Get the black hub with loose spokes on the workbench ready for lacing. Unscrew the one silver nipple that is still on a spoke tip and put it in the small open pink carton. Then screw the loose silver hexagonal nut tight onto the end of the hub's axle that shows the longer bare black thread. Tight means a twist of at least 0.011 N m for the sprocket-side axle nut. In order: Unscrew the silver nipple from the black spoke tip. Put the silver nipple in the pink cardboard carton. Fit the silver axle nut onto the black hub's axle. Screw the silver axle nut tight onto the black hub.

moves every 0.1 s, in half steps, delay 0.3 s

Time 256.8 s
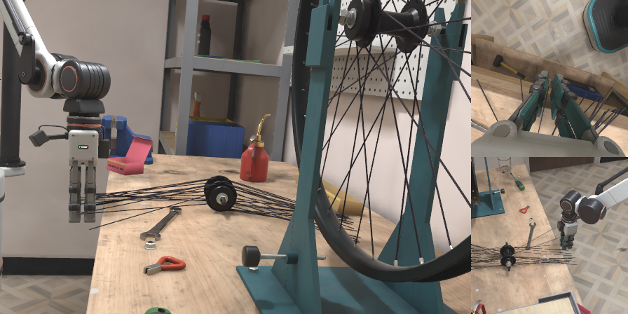C509 R431572487503600503472498596013e356439540

hold
R498496502
hold
hold
hold
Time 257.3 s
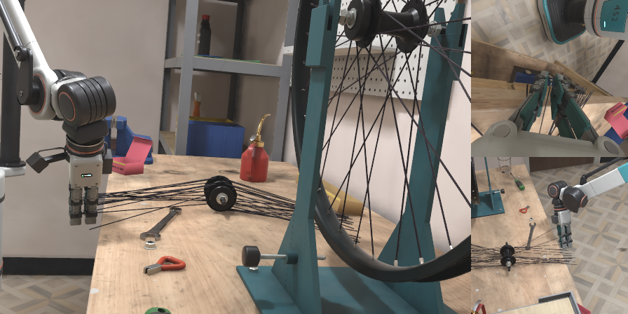C509 R432572486488588546465453581013e368451523

R498498502486504497500
R498498502465508490500
R497496505440514482500
R497496505421518476500
R497496505412520474500
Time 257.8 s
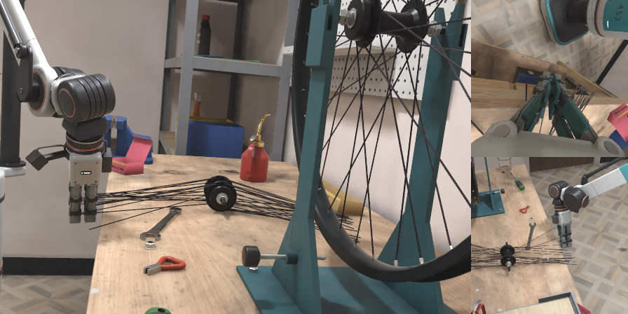C509 R432572486490591540466459585005e367449525

R497498505408520473500
R497498503417516475500
R497496503439512480500
R498496502462508487510
R498496502483504494507
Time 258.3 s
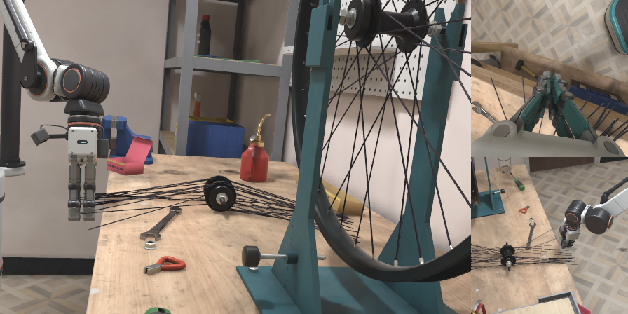C509 R431572487512593465482537591005e352436548

R498496500496500499500
hold
hold
hold
R498498500516498504500
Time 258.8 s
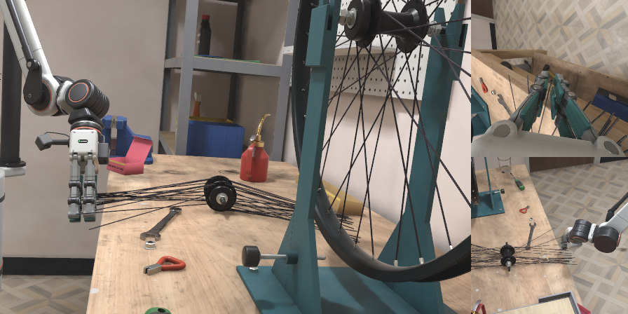C509 R431571487516580443490559580013e355436552

R500500500542492514500
R500498498567484521500
R501496496583482523500
R499496494589480524500
R501498494589480524500
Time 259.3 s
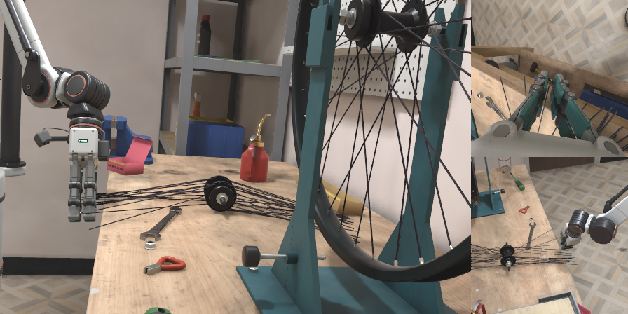C509 R431572488512592462482539590013e352436551

R501498496577482522500
R498496498556486515500
R496496501533492509487
R497498503513498505500
R500498502504500501500
